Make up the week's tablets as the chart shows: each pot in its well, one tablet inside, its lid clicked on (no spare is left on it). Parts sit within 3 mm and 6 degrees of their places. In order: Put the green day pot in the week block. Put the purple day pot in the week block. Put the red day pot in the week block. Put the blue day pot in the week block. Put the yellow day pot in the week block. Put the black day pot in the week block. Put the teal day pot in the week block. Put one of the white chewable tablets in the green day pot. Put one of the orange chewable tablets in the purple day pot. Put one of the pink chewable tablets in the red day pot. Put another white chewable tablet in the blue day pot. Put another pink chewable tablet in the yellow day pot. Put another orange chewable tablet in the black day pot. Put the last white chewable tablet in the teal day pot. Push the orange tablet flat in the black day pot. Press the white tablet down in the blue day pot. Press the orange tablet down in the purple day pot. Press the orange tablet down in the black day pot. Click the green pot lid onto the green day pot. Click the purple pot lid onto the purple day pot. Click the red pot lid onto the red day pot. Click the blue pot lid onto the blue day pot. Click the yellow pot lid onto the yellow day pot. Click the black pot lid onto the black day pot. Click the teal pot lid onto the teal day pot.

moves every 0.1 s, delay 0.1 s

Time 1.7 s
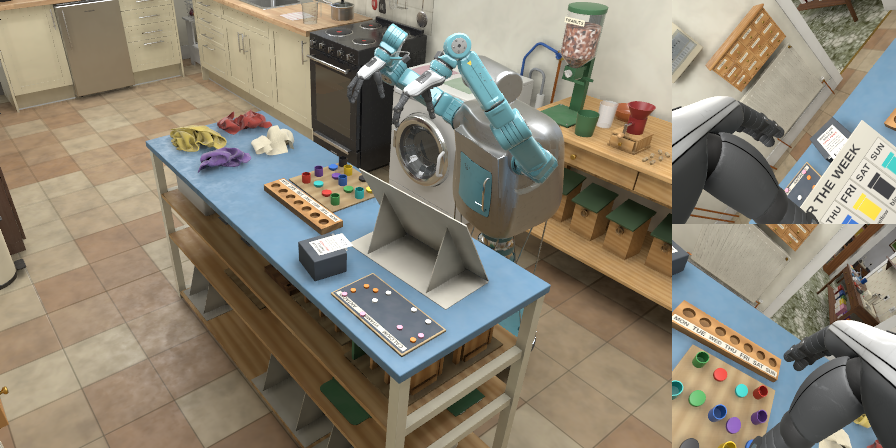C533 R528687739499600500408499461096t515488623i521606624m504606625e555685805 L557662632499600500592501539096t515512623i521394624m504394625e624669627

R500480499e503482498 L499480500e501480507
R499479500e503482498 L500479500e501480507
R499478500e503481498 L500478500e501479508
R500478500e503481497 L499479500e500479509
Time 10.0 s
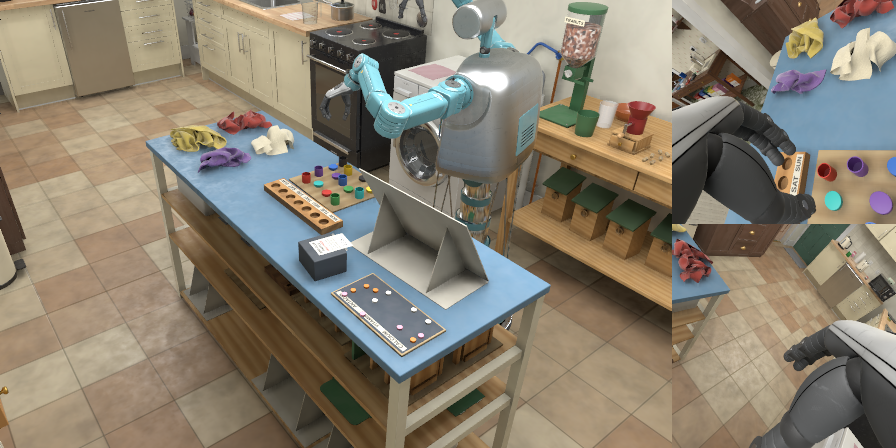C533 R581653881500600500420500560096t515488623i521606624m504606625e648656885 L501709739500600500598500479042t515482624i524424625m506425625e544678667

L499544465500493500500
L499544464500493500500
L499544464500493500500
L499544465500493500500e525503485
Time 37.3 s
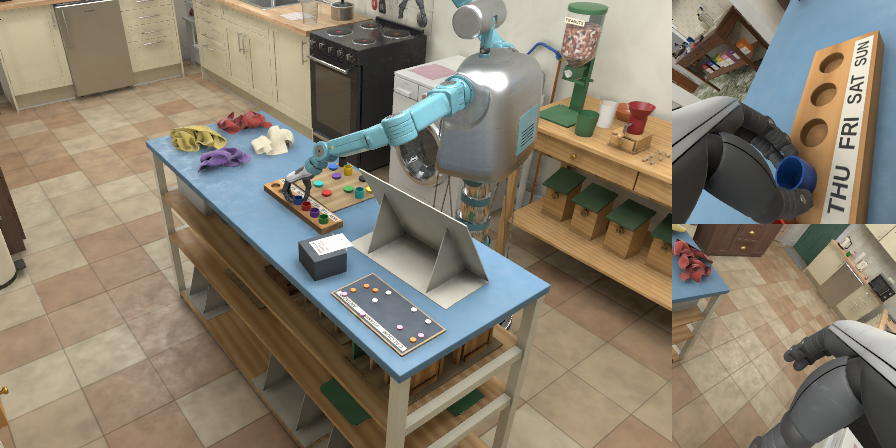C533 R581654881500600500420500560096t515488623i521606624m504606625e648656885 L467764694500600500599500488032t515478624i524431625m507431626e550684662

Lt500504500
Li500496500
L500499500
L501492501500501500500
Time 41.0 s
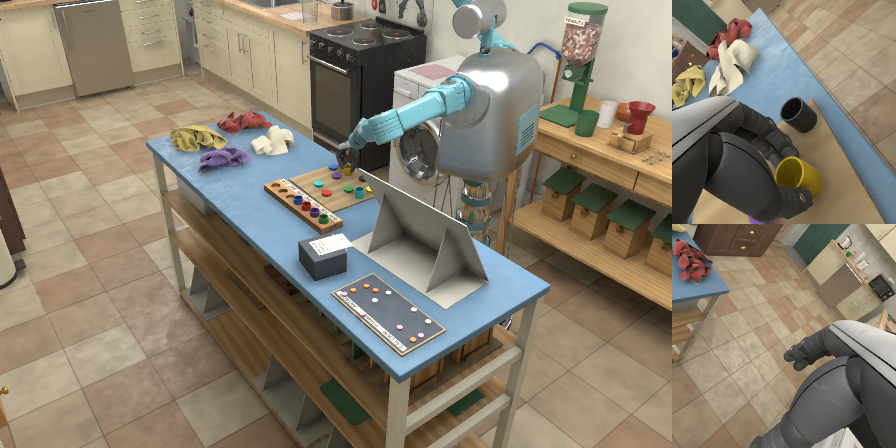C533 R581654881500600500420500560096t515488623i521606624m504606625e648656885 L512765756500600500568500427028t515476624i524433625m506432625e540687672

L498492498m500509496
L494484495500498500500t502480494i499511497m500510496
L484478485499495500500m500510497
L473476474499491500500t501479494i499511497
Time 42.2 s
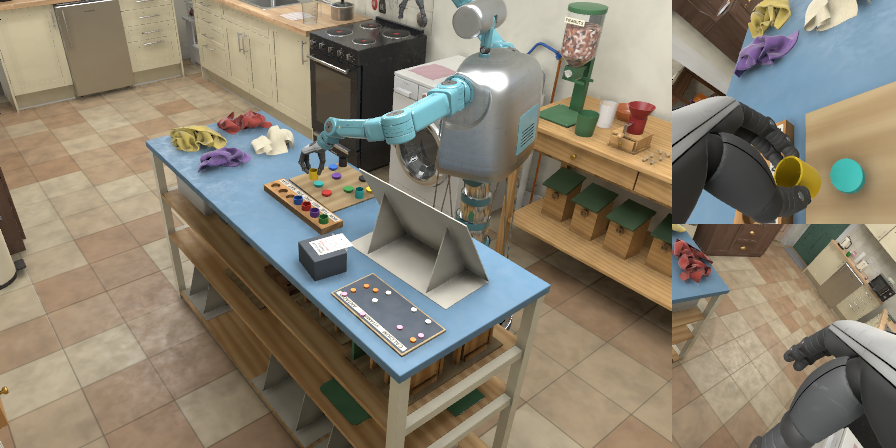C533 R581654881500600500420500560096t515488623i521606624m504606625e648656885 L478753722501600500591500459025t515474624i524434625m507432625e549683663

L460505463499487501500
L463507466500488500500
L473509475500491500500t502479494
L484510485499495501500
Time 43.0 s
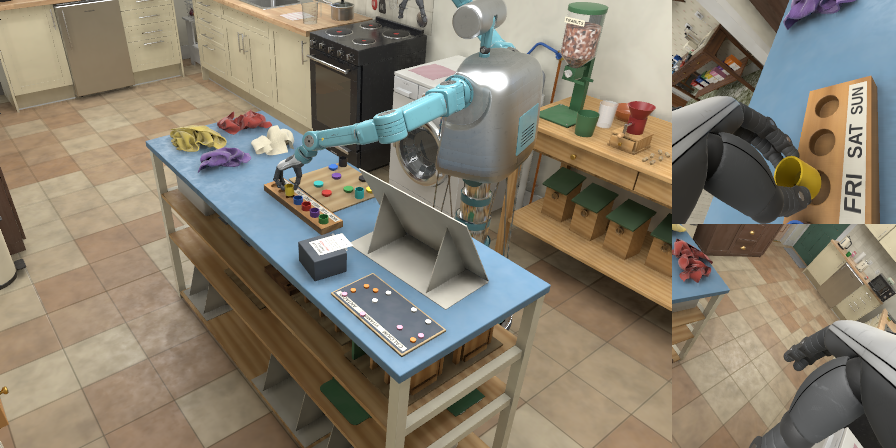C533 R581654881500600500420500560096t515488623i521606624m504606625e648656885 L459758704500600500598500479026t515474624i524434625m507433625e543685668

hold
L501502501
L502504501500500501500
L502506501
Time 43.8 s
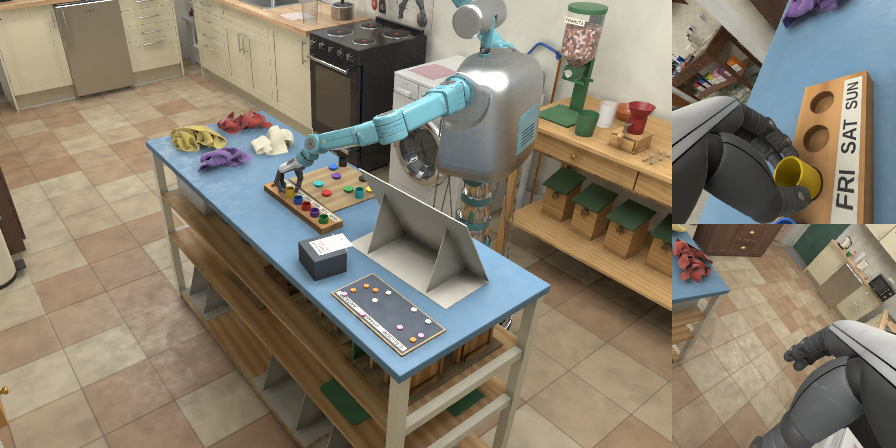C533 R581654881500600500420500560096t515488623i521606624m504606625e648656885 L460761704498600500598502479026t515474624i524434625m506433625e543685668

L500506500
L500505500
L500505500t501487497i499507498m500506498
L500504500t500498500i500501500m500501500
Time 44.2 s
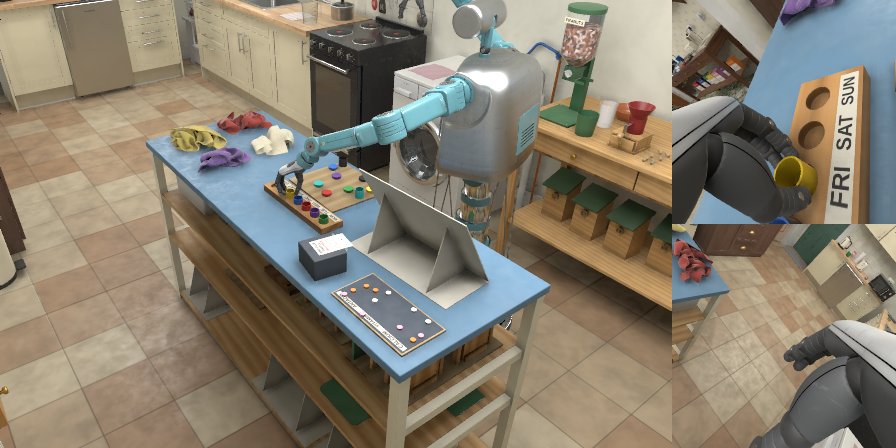C533 R581654881500600500420500560096t515488623i521606624m504606625e648656885 L460763704498600500598502479026t515474624i524434625m506433625e543686669

Lt500501500i500499500m500499500
Lt500501500i500498500m500498500
Lt500501500i500498500m500498500
Lt500502500i500497500m500498500
Lt500506500i500493500m500494500
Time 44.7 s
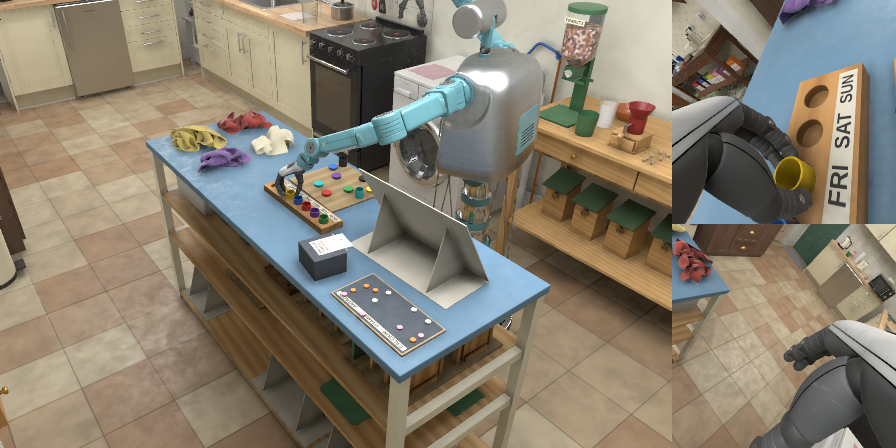C533 R581654881500600500420500560096t515488623i521606624m504606625e648656885 L460764704498600500598502479030t515477624i524432625m506430625e543686669

hold
hold
L500491501500500499500
L503481505500501498500
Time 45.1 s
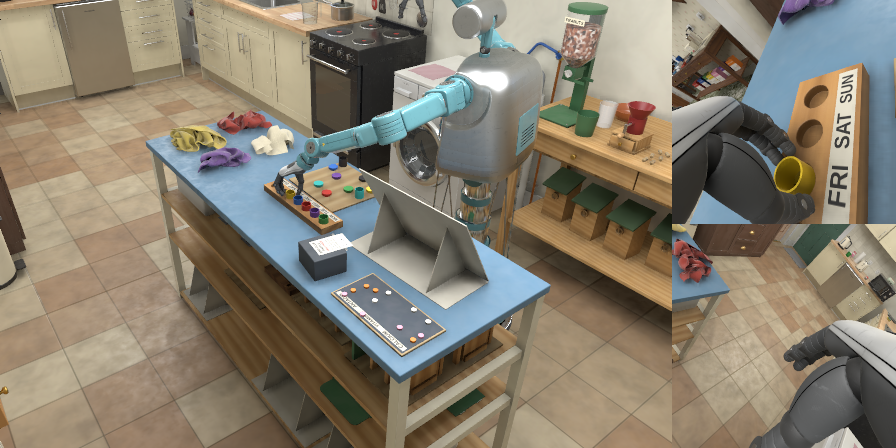C533 R581654881500600500420500560096t515488623i521606624m504606625e648656885 L460764704498600500598502479042t515482624i524425625m506425625e543686669

L512475518500502499500
L522476530500503500500
L528485540500504500500
L531495545500505499500
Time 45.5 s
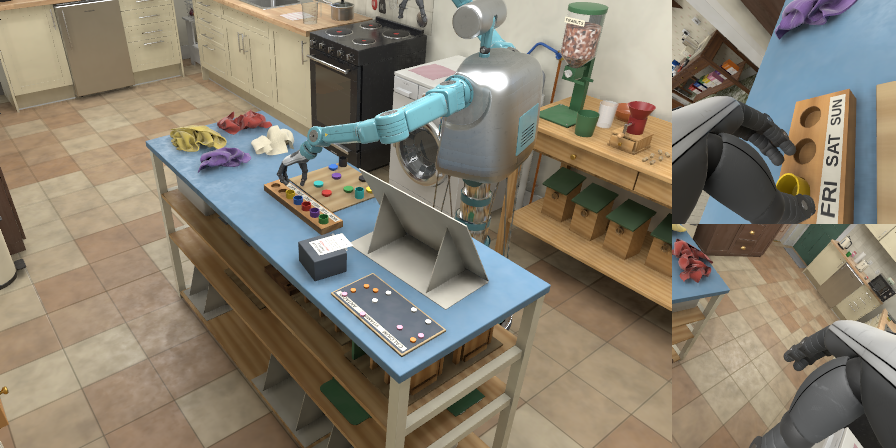C533 R581654881500600500420500560096t515488623i521606624m504606625e648656885 L464755711499600500597500477043t515482624i524425625m506424625e545684666

L532500547500505499500
L532500547500505500500
L532500546500505500500
L532500546500505499500
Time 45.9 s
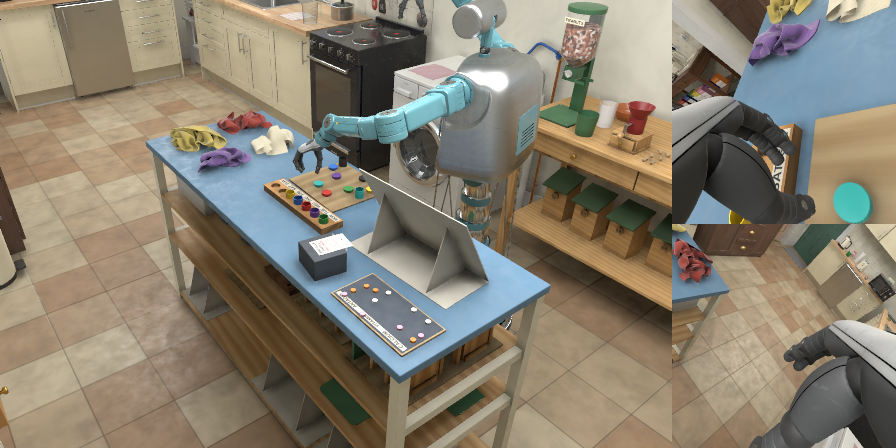C533 R581654881500600500420500560096t515488623i521606624m504606625e648656885 L478754731499600500595500470043t515482624i524425625m506424625e544684668

L532501547500505499500
L532501547500506500500e483504522
L533500546500506500500
L532500546500505500500
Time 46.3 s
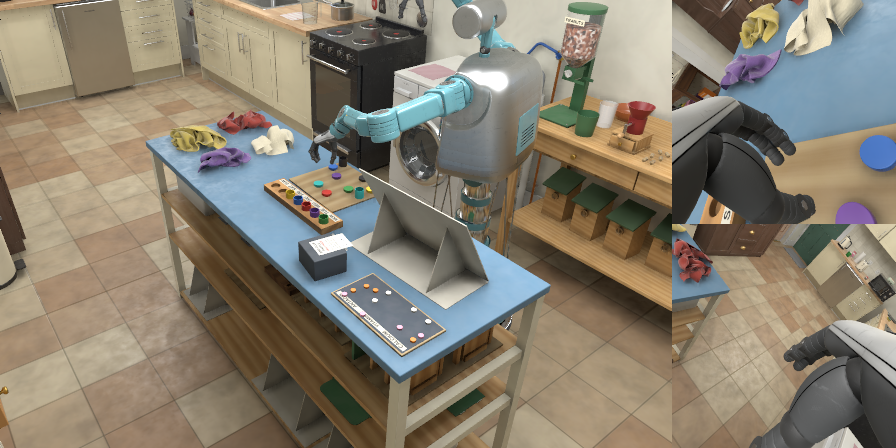C533 R581654881500600500420500560096t515488623i521606624m504606625e648656885 L491754751500600499593500463043t515482624i524425625m506424625e537686675

L531504545500505499500
L528507541501504499500
L520511528501503500500
L511513515500502500500
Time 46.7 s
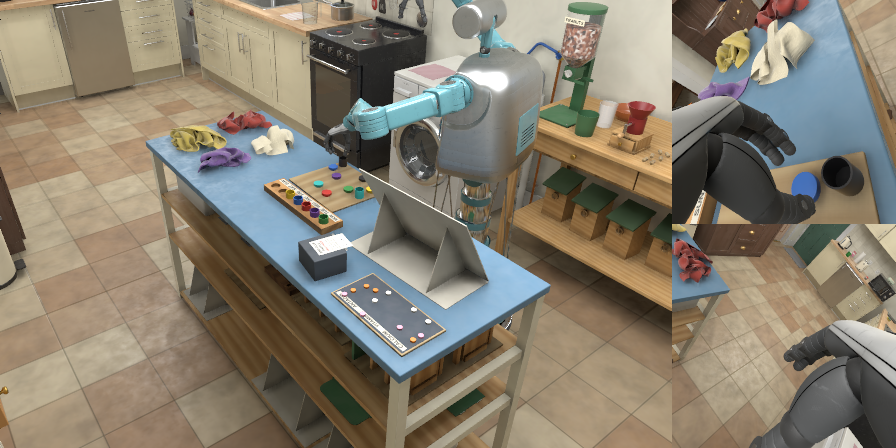C533 R581654881500600500420500560096t515488623i521606624m504606625e648656885 L504755770500600500590500456043t515482624i524425625m506424625e530690688

L505509506
hold
L500501500
hold
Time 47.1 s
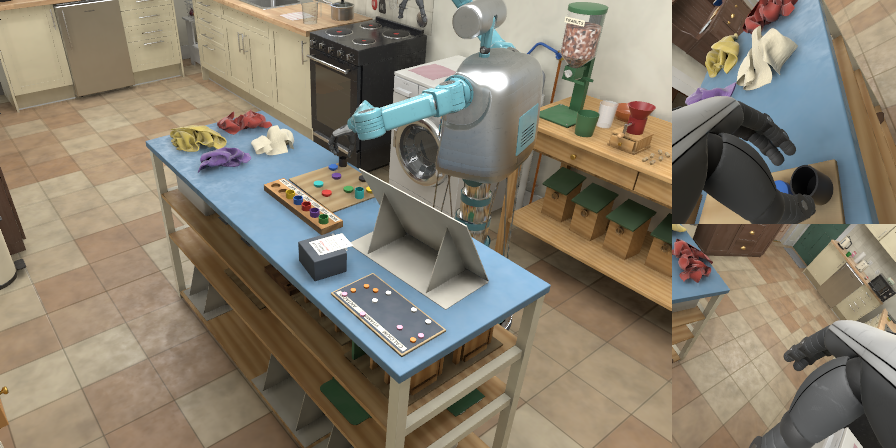C533 R581654881500600500420500560096t515488623i521606624m504606625e648656885 L507759775500600500589500455043t515482624i524425625m506424625e529693692

hold
hold
L500506499
L500512499e499500502
L500514499e499501503
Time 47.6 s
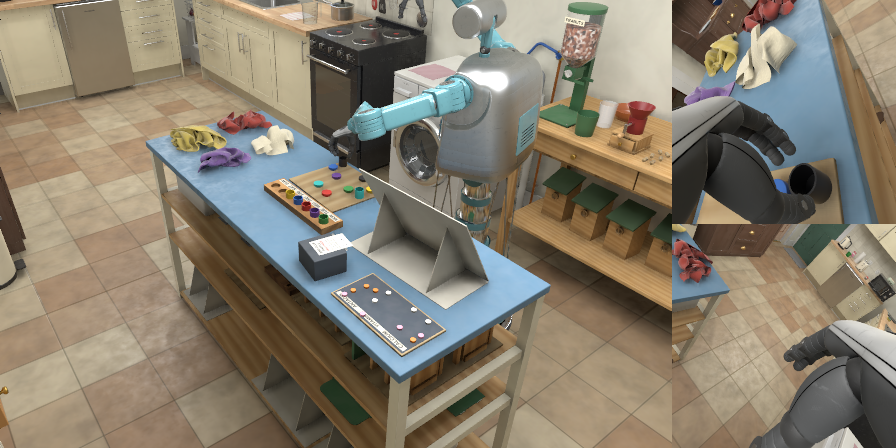C533 R581654881500600500420500560096t515488623i521606624m504606625e648656885 L507761774500600500589500455043t515482624i524425625m506424625e529693692

L500511500t500496500i500503500m500502500e500504502
L500508500t500494500i500508500m500508500
L500504500i500510500m500510500
Lt500495500i500505500m500505500
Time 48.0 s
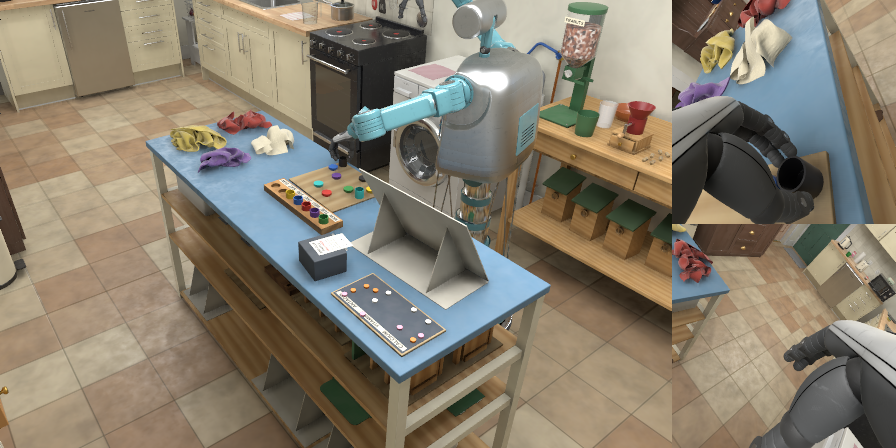C533 R581653881500600500420500560096t515488623i521606624m504606625e648656885 L507765774500600500589500455034t515478624i524430625m506429625e528694693

Lt500496500i500504500m500504500
Lt501493499i499503499m500502499
Lt502484496i499508498m500506497
L500499500t503477493i498511496m500509496
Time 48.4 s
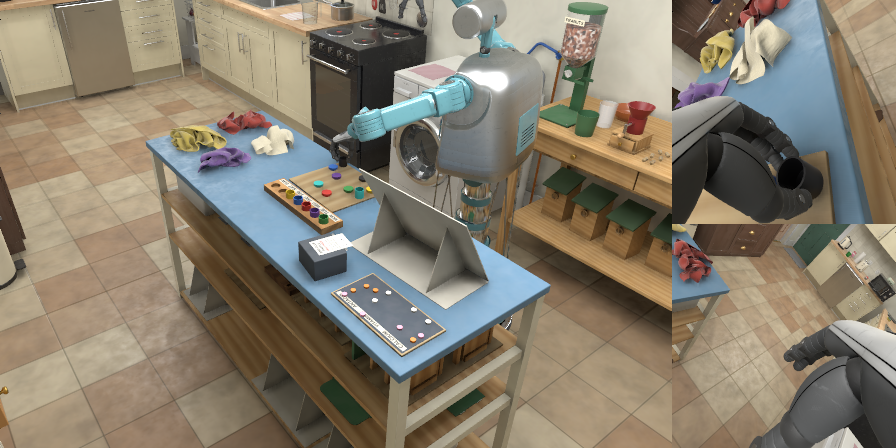C533 R581654881500600500420500560096t515488623i521606624m504606625e648656885 L507765774500600500589500455028t515476624i524433626m506434625e528694693

L499492499
L496482496t502478493i498514496m500510496
L487474487500499500500t501485496i499511498m500507498
L478470477500498500500
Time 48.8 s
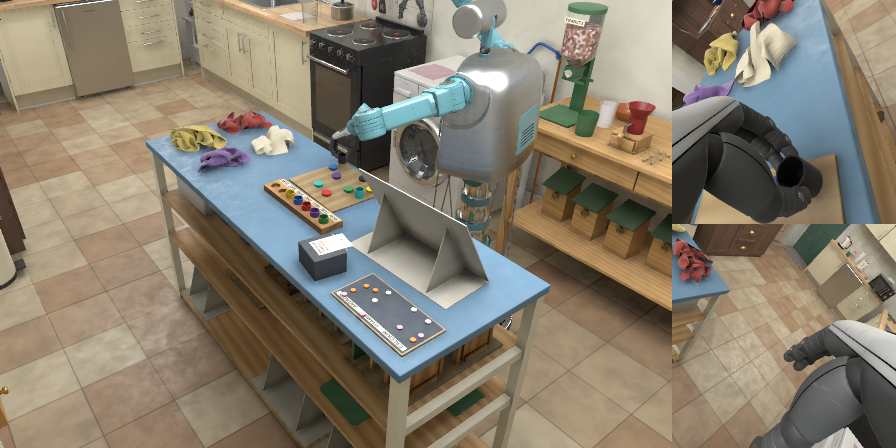C533 R581654881500600500420500560096t515488623i521606624m504606625e648656885 L506760773500600500589500455025t515474624i524433625m506434624e529693691

L470474468500497500500
L464482462500497500500t501485496i499510497
L461489460500496500500
L461493460500496500500
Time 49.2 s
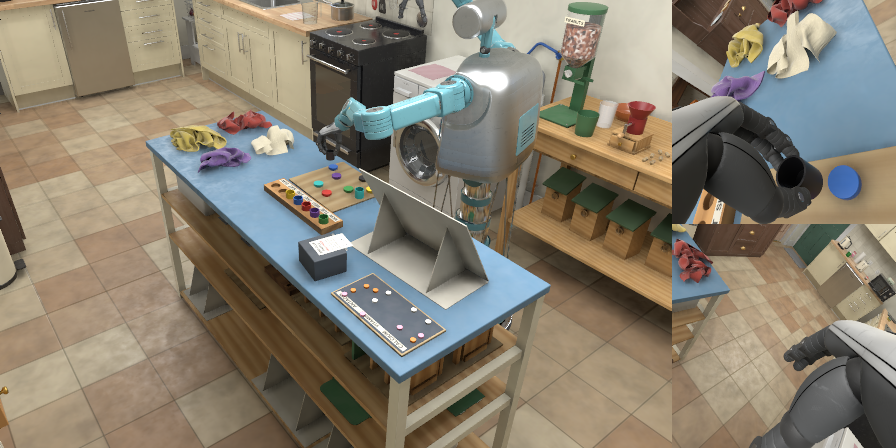C533 R581654881500600500420500560096t515488623i521606624m504606625e648656885 L493750758500600500591500459026t515475624i524434626m506434625e534687680

L461496460500497500500t502482495i498510497
L461499459500497501500t503481495i498511497m499508497
L461500459500496501500
L461501459500496500500
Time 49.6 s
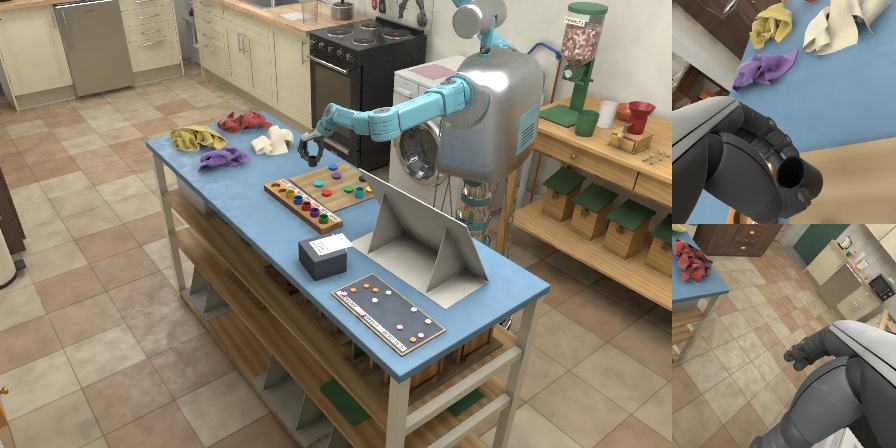C533 R581654881500600500420500560096t515488623i521606624m504606625e648656885 L476749741500600500593500463026t515475624i524434625m506435625e539685673

L461504459500496500500
L462506460500496501500
L464510462500497501500e493499507
L467514465499497500500e492502511
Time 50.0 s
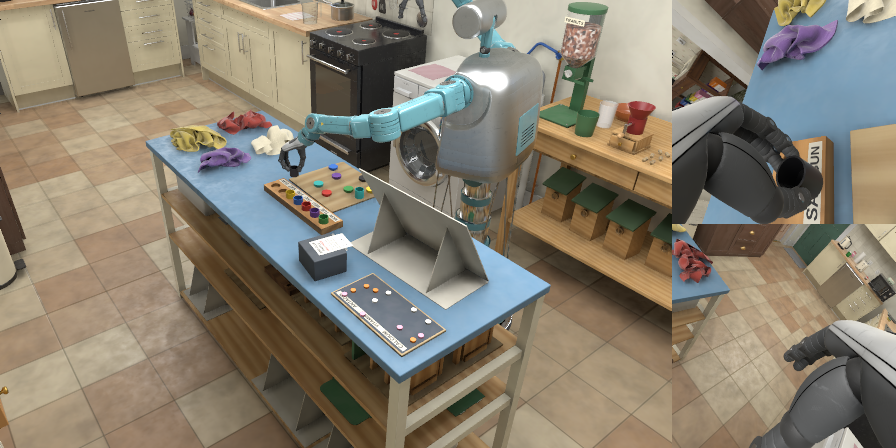C533 R581654881500600500420500560096t515488623i521606624m504606625e648656885 L460751723500600500595500469025t515475624i524434625m506435625e539685673

L476515476e492505511
L488517487
L495510495500499501500
Lt502487497i499508498m500504499
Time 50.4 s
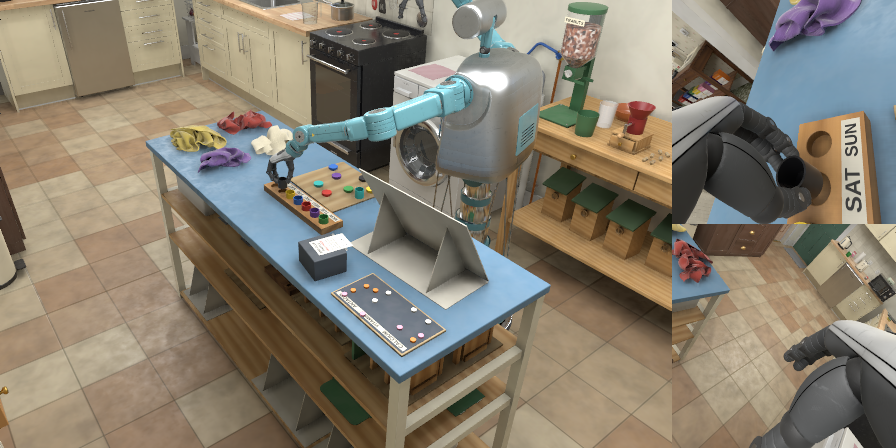C533 R581654881500600500420500560096t515488623i521606624m504606625e648656885 L451757714501600500596499471025t515475624i524434625m506435625e536687677

hold
hold
L501501500
L501503500501500500500
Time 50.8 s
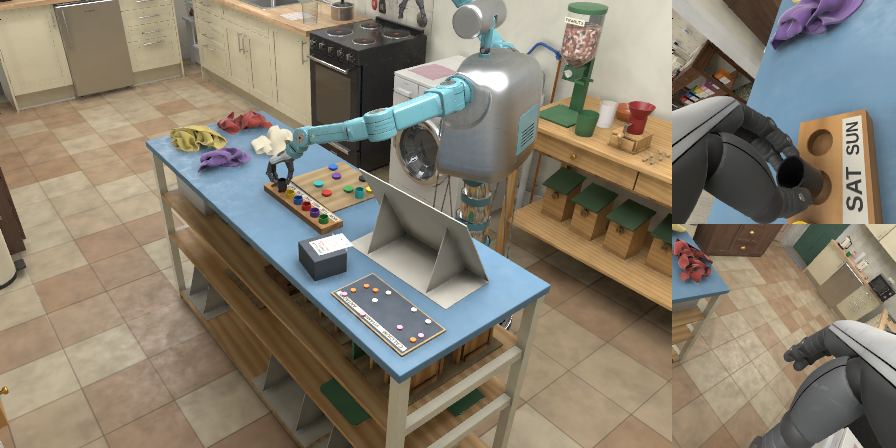C533 R581654881500600500420500560096t515488623i521606624m504606625e648656885 L451758714500600500596500471026t515475624i524433626m506434625e536687677

L501505500502500500500
L500505499502500500500
L500506500
L500506500
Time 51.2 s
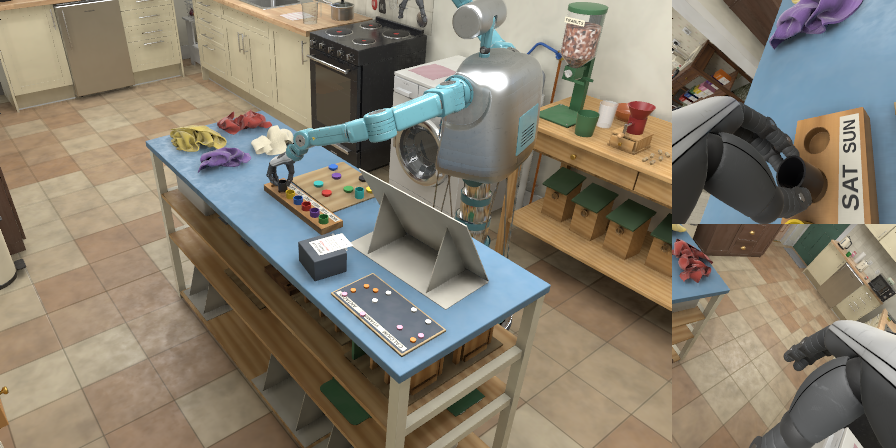C533 R581654881500600500420500560096t515488623i521606624m504606625e648656885 L451760714500600502596501472026t515475624i524433626m506434625e536687677

L500506500
L500506500
L500506500
L500506500
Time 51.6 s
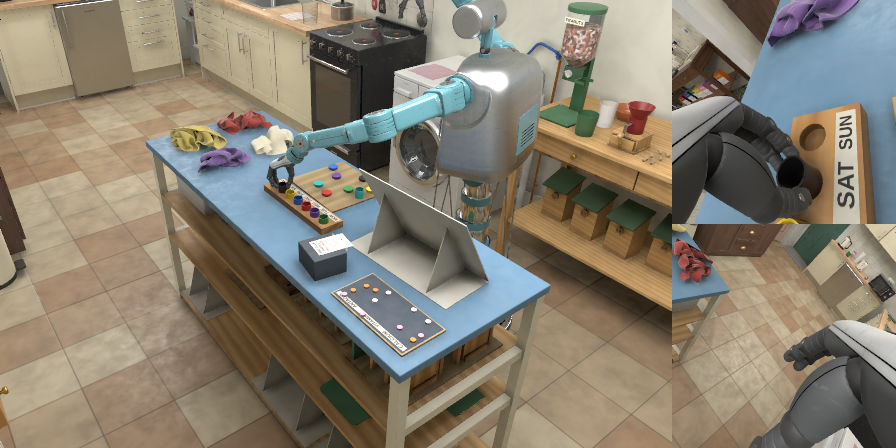C533 R581654881500600500420500560096t515488623i521606624m504606625e648656885 L451762714500600502596501471026t515475624i524433626m506434625e536688678

L500505500t501492498i499505498m500503499
L500504500t500498500i500501500m500501500
Lt500501500i500499500m500499500
Lt500501500i500499500m500498500
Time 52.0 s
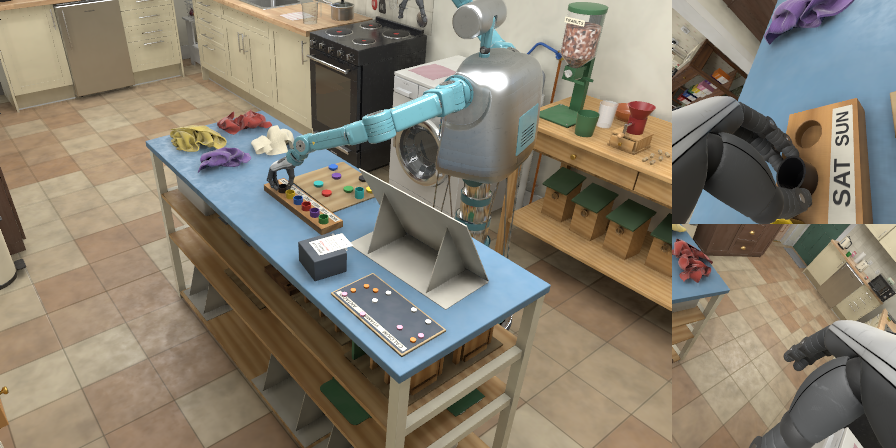C533 R581654881500600500420500560096t515488623i521606624m504606625e648656885 L451764714500600502596501471028t515476624i524433626m506434625e536689678

Lt500501500i500498500m500498500
Lt500502500i500497500m500497500
Lt500507500i500492500m500492500
Lt500505500
Li499496500
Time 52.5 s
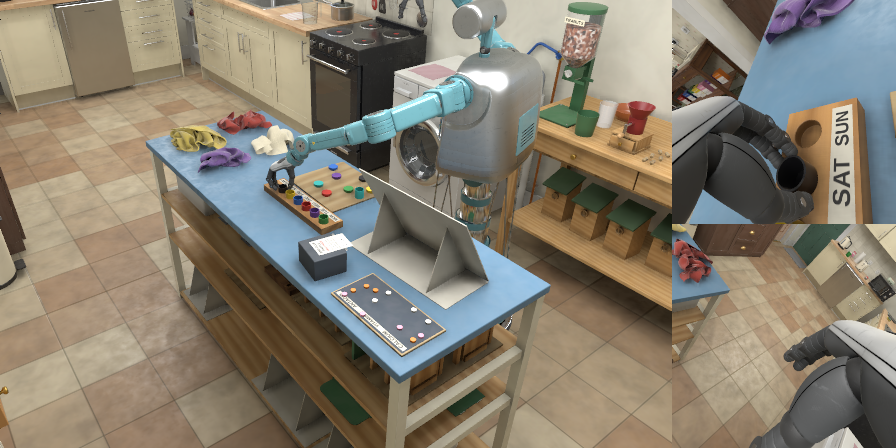C533 R581654881500600500420500560096t515488623i521606624m504606625e648656885 L451764714500600502596501471039t515481624i524426626m506428625e536689678

L500499500
L501491500499501500500
L504481500498501500500
L517476500498502500500
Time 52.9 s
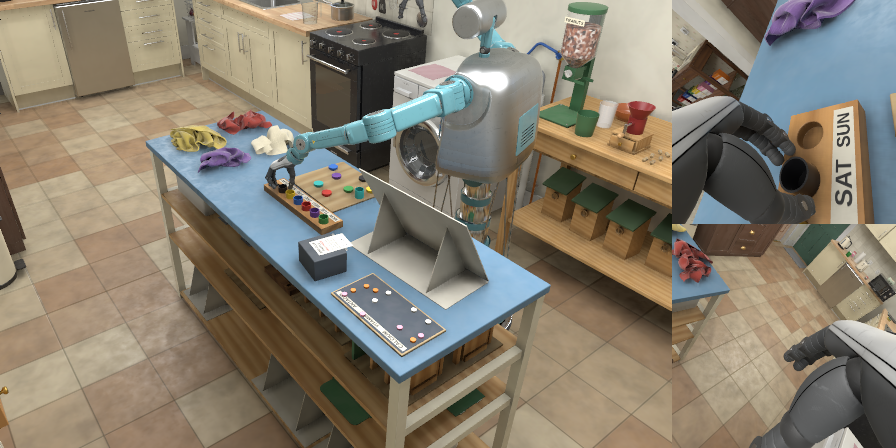C533 R581654881500600500420500560096t515488623i521606624m504606625e648656885 L452762714500600501596501471043t515483624i524424626m506425625e536689678

L532476499499504500500
L545484497500507500500
L554495496500508499500
L557500496500508499500
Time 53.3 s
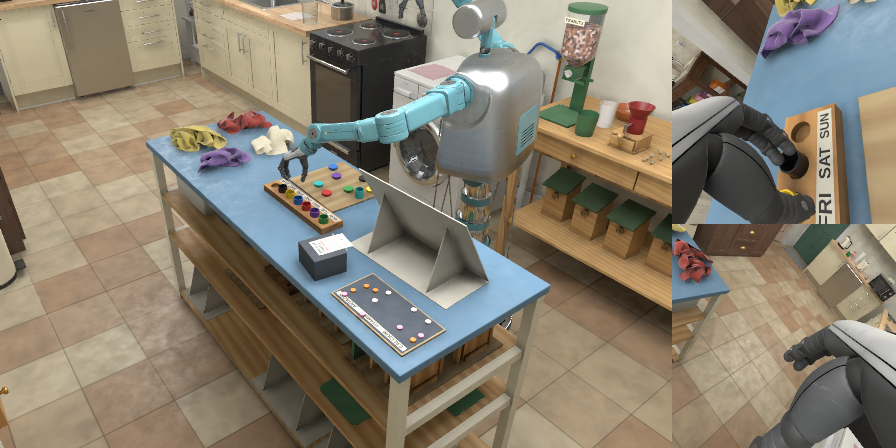C533 R581654881500600500420500560096t515488623i521606624m504606625e648656885 L466754713499600500593501464043t515483624i523424626m506424625e544684667

L558501497501508499500
L558501497501509499500
L558501497500509499500e538492478
L558501497500508499500
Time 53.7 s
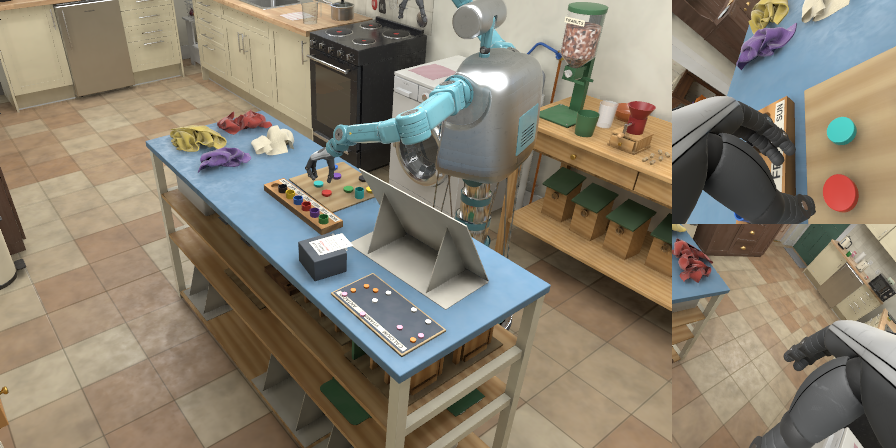C533 R581654881500600500420500560096t515488623i521606624m504606625e648656885 L491754712499600500588501453043t515483624i523424626m506424625e560679656

L558501497500508499500
L557503497500508499500
L553505498501508499500e535491490
L536511498501506498500e522498494
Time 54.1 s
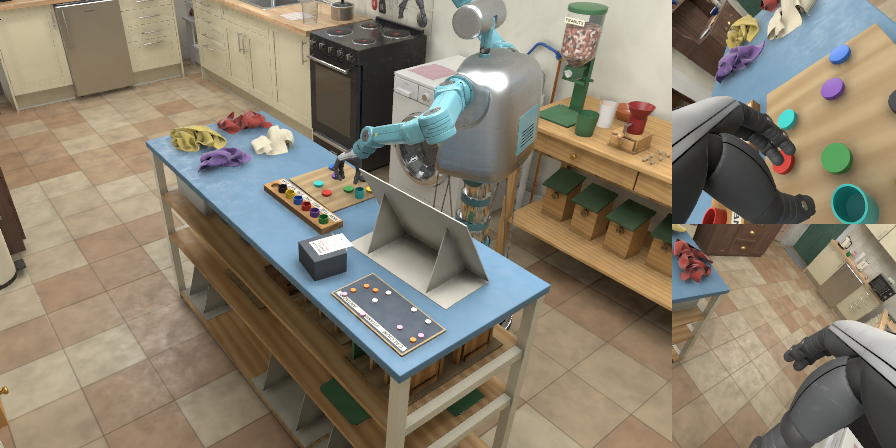C533 R581654881500600500420500560096t515488623i521606624m504606625e648656885 L515754711499600500582501443043t515483624i523424626m506424625e576675649

L518515499e507504498
L506513500500501499500e499504500
hold
hold
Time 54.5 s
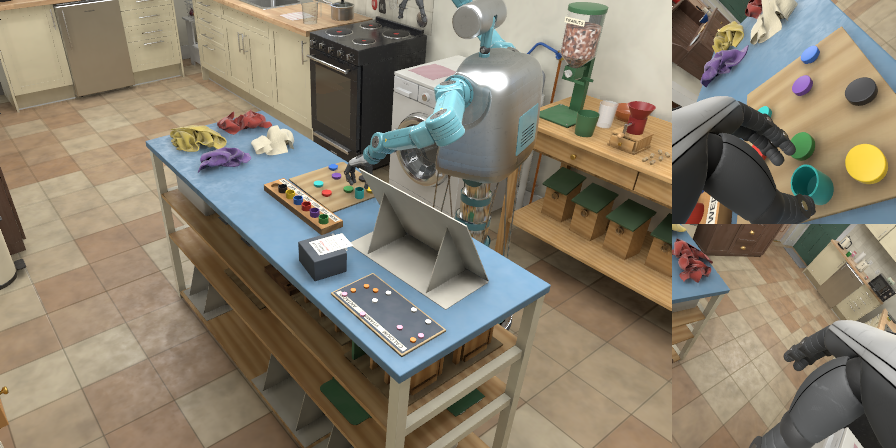C533 R580654881500600500420500560096t515488623i521606624m504606625e648656885 L522759711500600500580500440043t515483624i523424626m506424625e582676647

hold
L500506500
L500512500
L500514500
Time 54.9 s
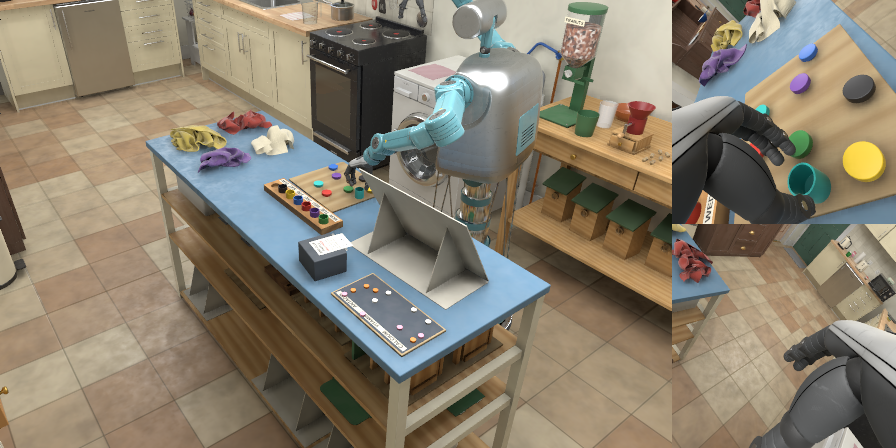C533 R581654881500600500420500560096t515488623i521606624m504606625e648656885 L522761711500600500580500440043t515483624i523424626m506424625e581676647

L500512500t501496500i500503500m501503500
L500508500t501490500i500509500m501508500
L500504500t500497500i500501500m500501500
Lt501490499i500505499m500504499
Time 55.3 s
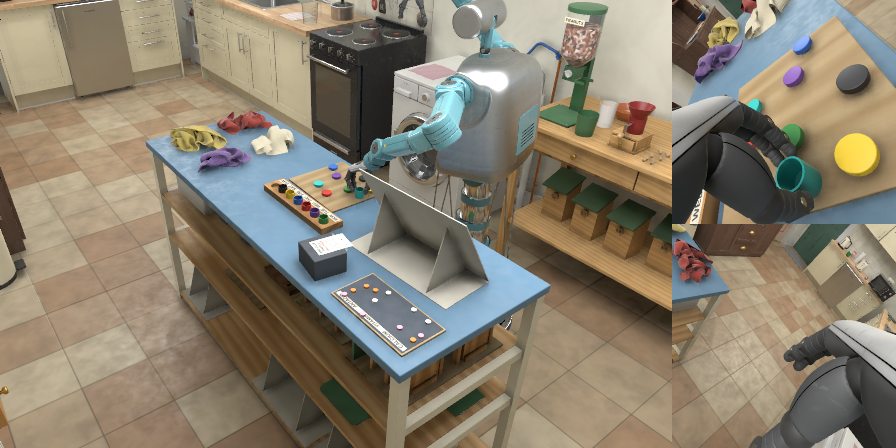C533 R581654881500600500420500560096t515488623i521606624m504606625e648656885 L522765711500600500580500440032t515477624i524430626m507429625e580679648

Lt500498500i500505500m500504500
Lt500497500i500505500
Lt500497500i500501500m500501500
L500499500t501486496i499504498m499503498
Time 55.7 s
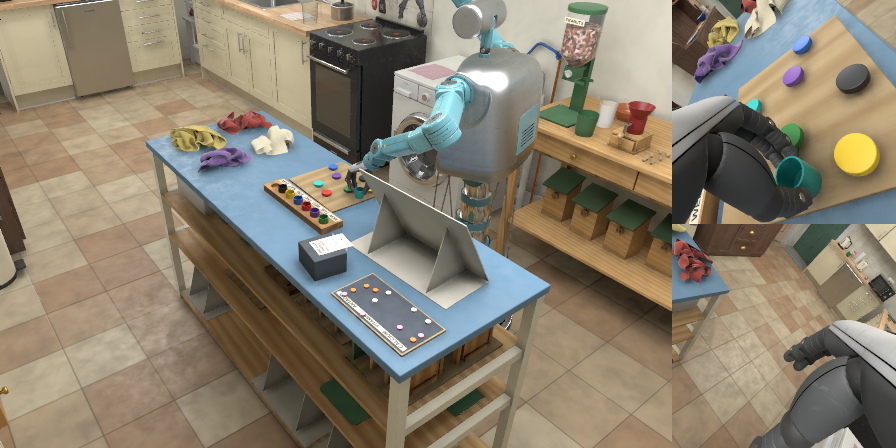C533 R581654881500600500420500560096t515488623i521606624m504606625e648656885 L522765711500600500580500440028t515476625i524432626m507431626e580679648

L499492500t502477493i499508497m499507496
L495483501500499500500t502478493i499510497m499509496
L483475503500498500500t502479493i499512497m500511496
L470471506500496500500m500511497
